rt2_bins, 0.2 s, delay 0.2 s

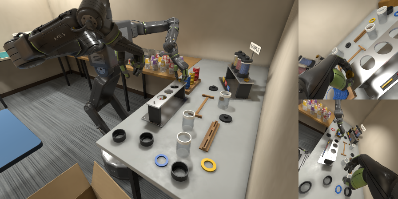R 402 -371 364, 0 0 -100, 46 89 0, 18, tips 15 30 124, 24 63 125, 6 63 125, -10 40 66, -21 39 60. L 457 96 150, 0 1 -100, -95 32 0, 22, tips 16 -29 124, 24 -65 125, 6 -66 125, -10 -40 59, -21 -40 53. Base. Camera 701 -810 573, -40 75 -53, 90 44 -6

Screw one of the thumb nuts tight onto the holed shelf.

0 128 128 128 128 128 128 208 128 128 128 128 128 128 128 128 128 128 128 128 128 128 128 128 128 129 128 128 81 236 128 128 128 128 128 128 128 128 128 128 128 128 128 128 128 128 128 128
